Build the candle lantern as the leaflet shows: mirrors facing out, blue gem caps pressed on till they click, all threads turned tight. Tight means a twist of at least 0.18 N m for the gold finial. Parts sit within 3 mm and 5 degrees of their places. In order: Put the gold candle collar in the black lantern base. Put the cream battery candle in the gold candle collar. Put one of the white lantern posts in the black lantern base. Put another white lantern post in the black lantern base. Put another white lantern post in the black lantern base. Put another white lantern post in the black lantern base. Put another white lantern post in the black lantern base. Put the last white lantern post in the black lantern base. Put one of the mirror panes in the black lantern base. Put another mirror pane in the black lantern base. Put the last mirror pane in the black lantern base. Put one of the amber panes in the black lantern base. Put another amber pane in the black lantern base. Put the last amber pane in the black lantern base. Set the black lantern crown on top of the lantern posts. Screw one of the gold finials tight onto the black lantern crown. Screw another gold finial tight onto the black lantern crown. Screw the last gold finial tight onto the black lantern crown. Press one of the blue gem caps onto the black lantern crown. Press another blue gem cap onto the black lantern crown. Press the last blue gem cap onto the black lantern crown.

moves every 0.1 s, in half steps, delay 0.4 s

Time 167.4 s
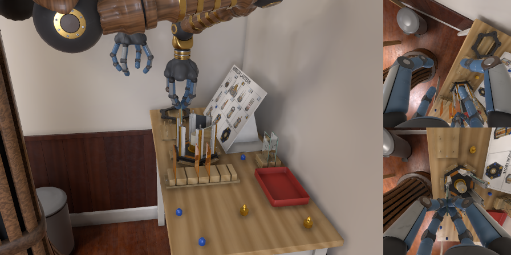C526 R487622536498600500582502443004t500488677i512500678m501511678r489499678e538510454 L433600590500600500521500598095t500558679i558501678m500443678r443500679e332539610

R499522498r518509489
R497514497
R499508498
hold
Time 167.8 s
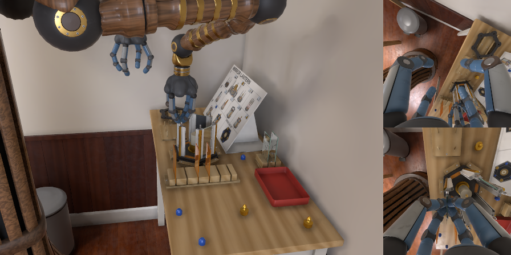C526 R488634536498600500582502443004t500488677i512500678m501511678r489499678e538518456 L433600590500600500521500598095t500558679i558501678m500443678r443500679e332539610

hold
hold
Rt501510494i487496492m496485491r513507491
Rt500503498i495498497m499495497r505503497
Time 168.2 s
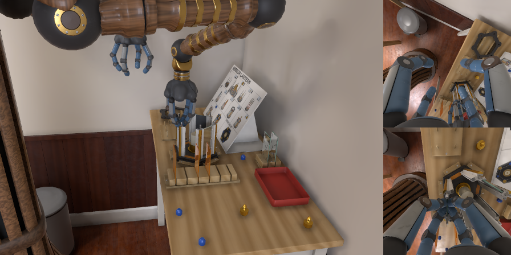C526 R487637536498600500582502443004t500488677i512500678m501511678r489499678e538520457 L433600590500600500521500598095t500558679i558501678m500443678r443500679e332539610

Rt500499500i501500500m500501500r499500500
Rt500499500m500501500r499500500
Rt500498500i502499500m500502500r498500500
R499494496t500498500r498501500
R499476496t500494500i506499500m499507500r493501500
R501454498t500489500i511500500m499511500r488501500
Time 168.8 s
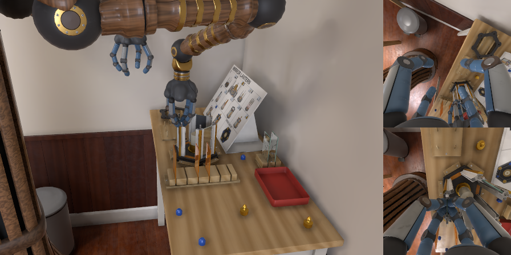C526 R487637536498600501582502443008t500486678i514501678m501513679r487499679e538520457 L433600590500600500521500598095t500558679i558501678m500443678r443500679e332539610

R501430498t500492500i510500500m499509500r491501500e503458489
R501418496500498500500t500496501i506500501e502450487
R500432487500484500500e502458485
R500456479500466500500
